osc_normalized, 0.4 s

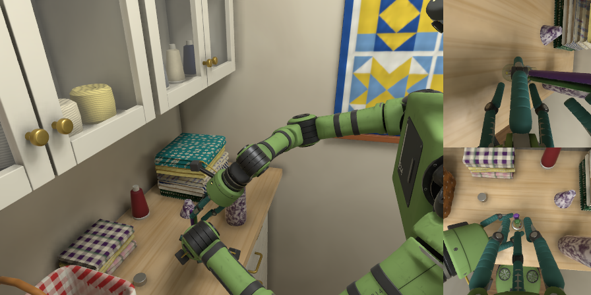R 592 28 144, 66 6 -75, 45 -83 33, 28. L 600 47 49, 40 -61 -68, 38 -57 73, 57. Camera 264 637 645, 35 -84 -41, -93 -36 -6

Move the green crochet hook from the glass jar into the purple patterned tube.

[0.003, 0.000, -0.007, 0.000, 0.000, 0.000, 0.44, 0.005, -0.003, -0.006, 0.000, 0.000, 0.000, -0.12]
